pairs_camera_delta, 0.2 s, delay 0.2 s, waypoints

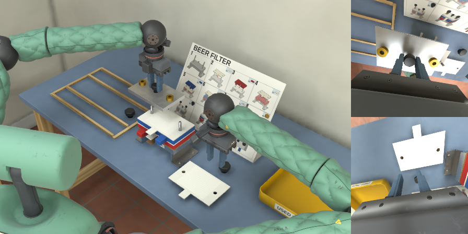R 129 136 1435, 2 77 63, -74 -42 53, 36. L -70 -110 1610, 1 78 63, 73 42 -54, 29. Camera 1145, -1 -78 -63

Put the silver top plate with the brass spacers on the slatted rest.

R: position x=-14 y=+4 z=-36 rotation rx=-0.2 ry=+0.4 rz=+0.4 | L: position x=-40 y=-41 z=+83 rotation rx=+0.2 ry=-0.3 rz=-0.3 grip=-12
